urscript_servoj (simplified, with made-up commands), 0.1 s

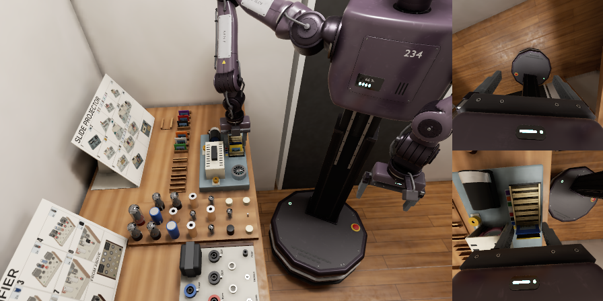R joints 41 113 -95 131 -38 -15 70, 169 -421 89, 0 1 -100, -49 87 1, 59. L joints 136 8 -143 136 -30 8 24, 305 97 197, 0 0 -100, 8 -100 0, 110. Torso joints 838. Base. Camera 866 -84 864, -60 -33 -73, -44 90 -4
right: servoj([0.7118, 1.9721, -1.6515, 2.2846, -0.6660, -0.2637, 1.2221])
right: rq_move(119)
left: servoj([2.3730, 0.1344, -2.5025, 2.3700, -0.5206, 0.1397, 0.4204])
left: rq_move(0)
set_torso([0.838])
set_base([0.000, 0.000, 0.0000])

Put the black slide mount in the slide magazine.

right: servoj([0.7234, 2.0484, -1.6003, 2.3341, -0.7193, -0.2218, 1.2324])
left: servoj([2.3733, 0.1351, -2.5030, 2.3712, -0.5204, 0.1385, 0.4202])
set_base([0.000, 0.000, -0.0002])
